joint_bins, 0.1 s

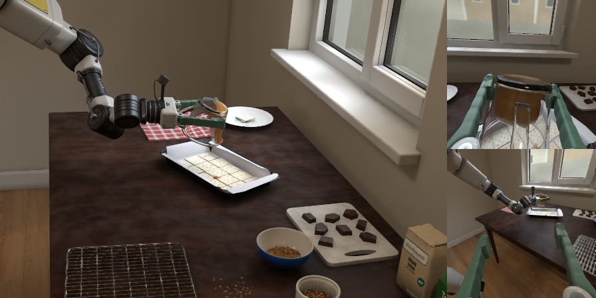R joints 48 52 -28 130 -43 16 -131, 422 -83 292, 7 98 -17, 99 -5 11, 124. L joints 58 51 -66 88 75 -49 31, 677 621 185, 74 67 -3, 66 -74 -13, 105. Torso joints 424. Camera 1495 -806 794, -44 80 -40, 86 51 6

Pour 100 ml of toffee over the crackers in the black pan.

128 128 128 128 128 128 128 255 129 129 127 129 128 127 119 197 128
